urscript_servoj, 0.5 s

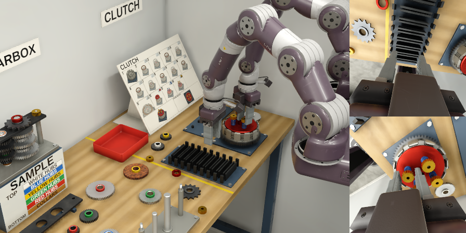R joints 0 21 40 105 2 14 -63, 374 -189 114, 0 1 -100, 87 -49 0, 32. L joints -25 38 18 96 0 28 17, 427 14 135, -1 0 -100, -14 -99 0, 45. Torso joints 852. Base. Camera -35 1343 1019, 36 -79 -50, -91 -41 0
servoj([0.0038, 0.3621, 0.6911, 1.8388, 0.0351, 0.2472, -1.0934]) # right
rq_move(170) # right
servoj([-0.4433, 0.6610, 0.3099, 1.6802, 0.0069, 0.4962, 0.2984]) # left
rq_move(133) # left
set_torso([0.852])
set_base([0.000, 0.000, 0.0000])

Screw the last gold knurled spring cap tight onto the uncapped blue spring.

servoj([0.0006, 0.3536, 0.7020, 1.8319, 0.0167, 0.2525, -2.1996]) # right
